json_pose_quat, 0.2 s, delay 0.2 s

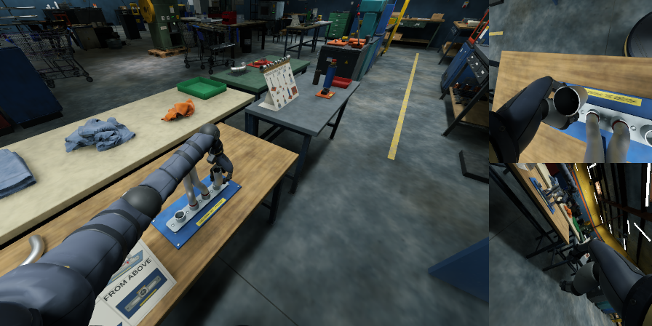R 259 -620 993, 53 9 -84, 44 82 36, 44, tips 15 17 124, 24 76 126, 6 76 125, -10 41 66, -21 39 59. L 632 219 877, -14 43 -89, -26 85 46, 24, tips 15 -28 124, 23 -67 125, 6 -68 125, -10 -43 56, -22 -42 50. Base. Head 10 42. Camera 132 14 1449, 73 13 -67, 17 -99 0
{"right": {"position": [0.259, -0.620, 0.993], "rotation": [0.251, 0.271, 0.921, 0.124], "gripper": 0.044, "thumb": [0.015, 0.017, 0.124], "index": [0.024, 0.076, 0.126], "middle": [0.006, 0.076, 0.125], "ring": [-0.010, 0.041, 0.066], "little": [-0.021, 0.039, 0.059]}, "left": {"position": [0.632, 0.219, 0.877], "rotation": [0.038, 0.142, -0.962, -0.231], "gripper": 0.024, "thumb": [0.015, -0.028, 0.124], "index": [0.023, -0.067, 0.125], "middle": [0.006, -0.068, 0.125], "ring": [-0.010, -0.043, 0.056], "little": [-0.022, -0.042, 0.050]}, "base": [0.000, 0.000, 0.000], "head": [0.172, 0.733]}

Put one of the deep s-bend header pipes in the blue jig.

{"right": {"index": [0.023, 0.077, 0.126]}, "left": {"position": [0.627, 0.233, 0.876], "rotation": [0.002, -0.001, -0.972, -0.235], "gripper": 0.009, "thumb": [0.017, -0.066, 0.106], "index": [0.021, -0.046, 0.117], "middle": [0.005, -0.048, 0.116], "ring": [-0.010, -0.042, 0.056]}}
